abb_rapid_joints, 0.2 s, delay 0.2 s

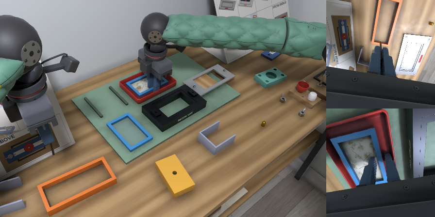R joints 98 41 -98 88 96 -87 -43, 879 -226 28, 0 0 -100, -100 -1 0, 19. L joints 104 44 -85 106 -74 99 147, 727 162 198, -1 -5 -100, -99 12 1, 4. Torso joints 452. Base. Camera 302 246 667, 53 -48 -70, -63 -78 6
T_ROB_R: MoveAbsJ [98.3,40.6,-97.7,88.2,95.9,-87.4,-43.4], vmax, fine, tool0;
T_ROB_R: g_MoveTo 19.0;
T_ROB_L: MoveAbsJ [104.4,44.3,-85.1,106.2,-74.4,98.9,146.9], vmax, fine, tool0;
T_ROB_L: g_MoveTo 3.6;
Set_torso [451.7];
Set_base [0.0,0.0,0.0];

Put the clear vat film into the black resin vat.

T_ROB_R: MoveAbsJ [99.5,40.8,-97.5,88.4,96.7,-87.9,-43.8], vmax, fine, tool0;
T_ROB_R: g_MoveTo 25.0;
T_ROB_L: MoveAbsJ [104.4,44.3,-85.1,106.3,-74.4,98.9,147.0], vmax, fine, tool0;
T_ROB_L: g_MoveTo 0.0;
Set_torso [453.2];
